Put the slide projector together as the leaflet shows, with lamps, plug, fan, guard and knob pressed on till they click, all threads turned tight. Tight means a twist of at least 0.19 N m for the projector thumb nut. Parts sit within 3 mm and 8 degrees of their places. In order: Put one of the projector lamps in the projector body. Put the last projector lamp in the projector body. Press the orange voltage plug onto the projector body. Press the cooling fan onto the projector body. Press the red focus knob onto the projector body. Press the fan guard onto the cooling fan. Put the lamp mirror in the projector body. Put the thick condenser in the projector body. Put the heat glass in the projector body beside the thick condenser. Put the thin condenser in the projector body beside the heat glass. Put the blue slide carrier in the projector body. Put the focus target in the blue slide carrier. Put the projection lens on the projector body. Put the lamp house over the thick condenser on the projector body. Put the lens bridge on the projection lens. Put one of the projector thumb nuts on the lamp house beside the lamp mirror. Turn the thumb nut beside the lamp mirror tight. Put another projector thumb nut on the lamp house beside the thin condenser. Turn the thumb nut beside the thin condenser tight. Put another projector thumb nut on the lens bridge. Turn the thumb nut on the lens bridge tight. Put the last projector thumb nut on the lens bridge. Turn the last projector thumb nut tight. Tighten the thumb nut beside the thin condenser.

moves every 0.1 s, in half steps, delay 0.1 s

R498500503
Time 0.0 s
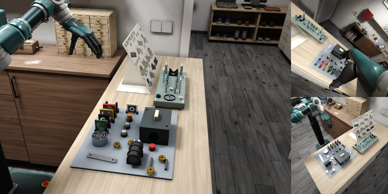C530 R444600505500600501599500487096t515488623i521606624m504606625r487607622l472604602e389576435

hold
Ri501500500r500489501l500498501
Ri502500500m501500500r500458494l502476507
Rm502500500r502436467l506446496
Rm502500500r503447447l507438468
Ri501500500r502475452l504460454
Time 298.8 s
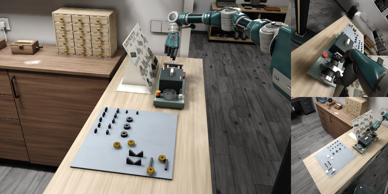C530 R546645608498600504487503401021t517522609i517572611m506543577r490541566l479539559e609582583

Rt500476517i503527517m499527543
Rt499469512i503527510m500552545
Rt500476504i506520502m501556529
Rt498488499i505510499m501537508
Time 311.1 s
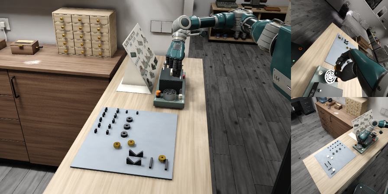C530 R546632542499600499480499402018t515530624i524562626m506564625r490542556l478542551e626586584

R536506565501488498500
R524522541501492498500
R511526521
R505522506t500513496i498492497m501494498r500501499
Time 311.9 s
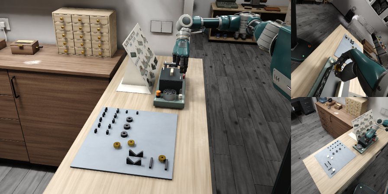C530 R551637552500600500486500401018t514530624i523562625m507564625r490543556l478542551e631587584

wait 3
Rt502514496i499493498
hold
hold
R498510496
R496520495
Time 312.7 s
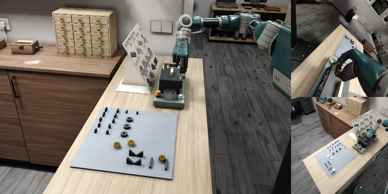C530 R551637552500600500486500401018t514530624i523562625m507564625r490543556l478542551e631587584

R498522496
R500520497
R500516497
R501510498
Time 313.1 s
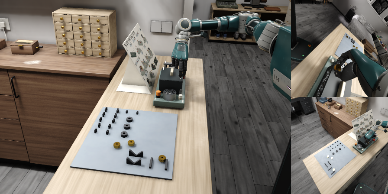C530 R550642552500600500486500401018t514530624i523562625m507564625r490543556l478542551e630587584

R501510498
hold
hold
Rt503514496m499494498
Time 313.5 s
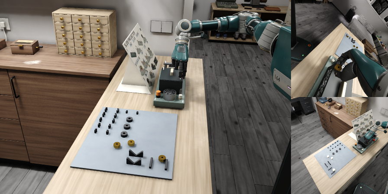C530 R550643552499600500486500401018t514530624i523562625m507564625r490543556l478542551e629587584

hold
hold
hold
R502504497t502516496i499492498
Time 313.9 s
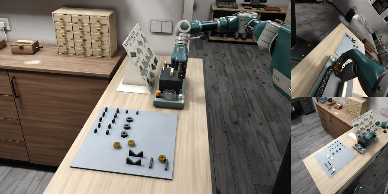C530 R550643552500600500486500401018t515530624i523562625m506563625r490543556l478542551e629586584

R502510497t502517495i499491497m500493497
R504508498
R504504498t502513496i499494498m500495498
Rt501504499i499499500m500498500
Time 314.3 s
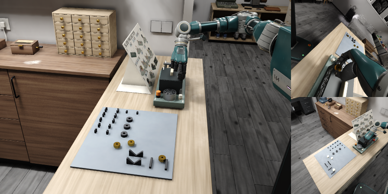C530 R550645552500600500486500401018t515529624i524561625m506563625r490543556l478542551e629586584

Rt500499500i500501500m500501500
Ri500502500m500502500
Rt501499500i500503500m500502500
Rt501498500i500503500m500502500
Rt501495500i500507500m500505500r500499501l500499501
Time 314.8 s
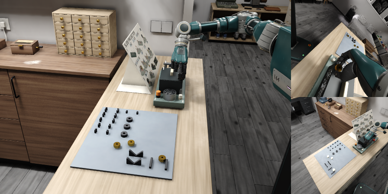C530 R550645552500600500486500401023t515527624i524564625m506565625r490543556l478542551e629586584

Rm500506500r500499502
Rt500497500m500504500r500498506l501498505
Rr500499504l501499504
R505498496
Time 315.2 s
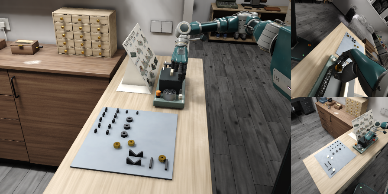C530 R550645552500600500486500401033t515523624i524570625m506571625r490541560l479540555e629586584

R526496495r500498503l501499503e525518497
R545494494r500498503e546520495
R538494506r500499503l500499503e536516495
R515498519r500500502l500500502e511502499
